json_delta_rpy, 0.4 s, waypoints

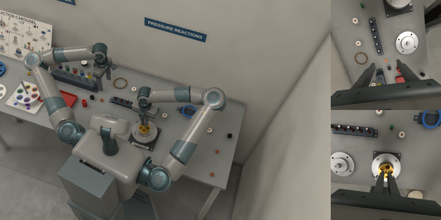R 375 12 146, -1 0 -100, 9 -100 0, 12. L 468 329 201, 0 0 -100, -100 -6 0, 80. Base. Camera -421 -423 1623, 52 21 -83, 46 -89 6

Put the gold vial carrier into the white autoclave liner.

{"right": {"position": {"x": 2.0, "y": -1.2, "z": -11.5}, "grip": 0.00}, "left": {"position": {"x": 0.4, "y": -0.5, "z": 0.1}, "rotation": {"roll": -0.6, "pitch": 0.3, "yaw": 0.0}}, "base": {"forward": 0.0, "left": 0.3, "turn_left": 0.0}}
